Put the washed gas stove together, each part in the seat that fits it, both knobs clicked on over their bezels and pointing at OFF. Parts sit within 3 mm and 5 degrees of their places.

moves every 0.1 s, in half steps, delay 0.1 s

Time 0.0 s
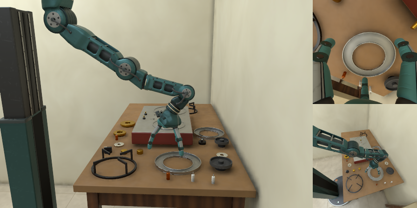C514 R516610522500600500600500503148t500416653i573542653m427542653e473528534

hold
R505500497500498496500
R514500492501494490500
R522498487502490485500
R528492481504484479500
R527486475506478475500
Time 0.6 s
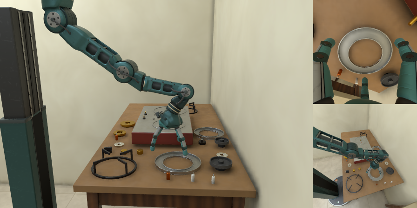C514 R520610520511599502599489510148t500416653i573542653m427542653e469533533

R522482471506474475500
R516476467503470477500
R508472467499468479500
R502470464499466482500
R496468463498466485500
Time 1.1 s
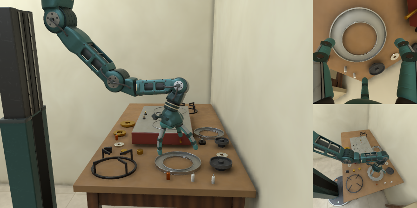C514 R524602510529595511586469539148t500416653i573542653m427542653e460542530

R491466461497466488500
R486466462497464490500
R478464459494464494500
R473462458491464496500
R467464457490464499500
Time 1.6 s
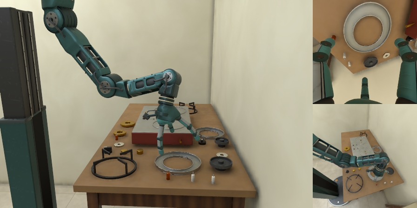C514 R520593500531594516569466564148t500416653i573542653m427542653e454546526

R464464454488464500500
R460462452488464503500
R455462452487466505500
R450460451486466508500
R447460450486466511500
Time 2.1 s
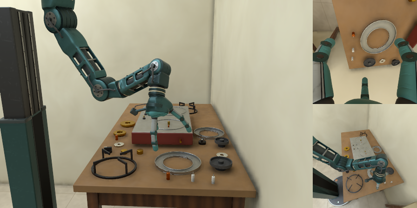C514 R508583487523596515545476586148t500416653i573542653m427542653e449548523

R443460450485468514500
R440460450483470515500
R437458449484472516500
R438458451485474518500
R446464460487478517500
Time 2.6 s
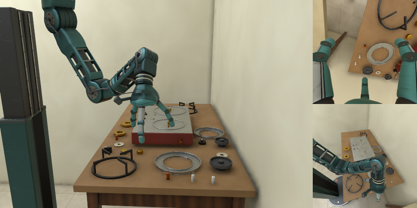C514 R490571472505600504520495598148t500416653i573542653m427542653e445549519

R459474471489484513500
R475484482493492509500
hold
hold
hold
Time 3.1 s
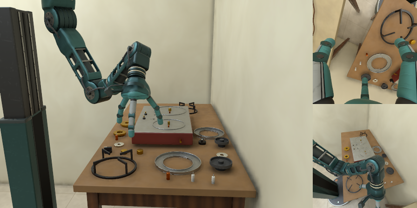C514 R486568469500600500515500599148t500416653i573542653m427542653e445549518

hold
R500502500
R500512500e500512500
R498528501e500530500
R498542501e498542501
R500548500e498544501
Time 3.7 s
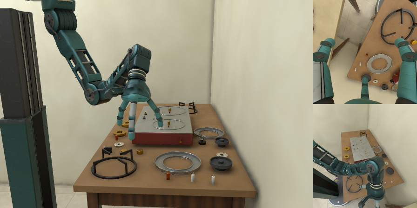C514 R486574469500600500515500599148t500416653i573542653m427542653e444554518

R502546499e498544501
R500536500e503540498
R500516500e503524498
hold
hold
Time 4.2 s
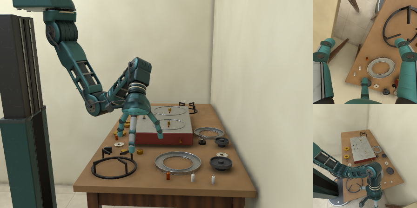C514 R486581469500600500515500599148t500416653i573542653m427542653e445562517

hold
hold
hold
B500500504
B499500511
B497500521
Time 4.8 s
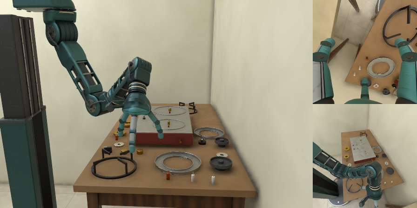C514 R487581470500600500514500599148t500416653i573542653m427542653e445562518

R501500502 B495500531
R499500503 B495500540
R499500503500498500500 B494500548
B493500556
R501500502 B492500563
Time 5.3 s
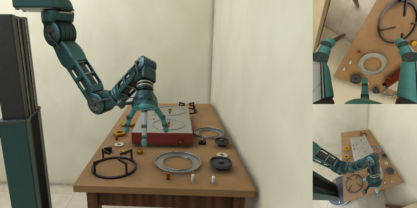C514 R495581490500600500495500600148t500416653i573542653m427542653e445562528

B491499569
B490499573
B489499577
B489499580
R500500500 B489499582
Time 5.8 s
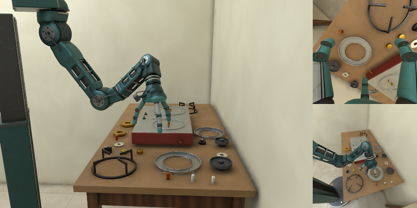C514 R501581522500600500467500594148t500416653i573542653m427542653e443562544

R501500502 B490499583
B490499583
B489499581
B489499578
B490499574
